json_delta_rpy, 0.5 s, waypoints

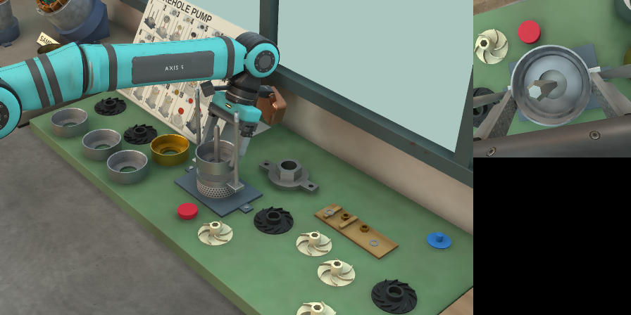R 837 -174 898, -44 -3 -90, -6 100 0, 90. Camera 85 -1229 1779, 50 66 -57, 80 -60 0

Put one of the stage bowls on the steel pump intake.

{"arm": {"position": {"x": 0.0, "y": -0.3, "z": -18.3}, "rotation": {"roll": 0.0, "pitch": -0.1, "yaw": 0.0}, "grip": 0.73}}
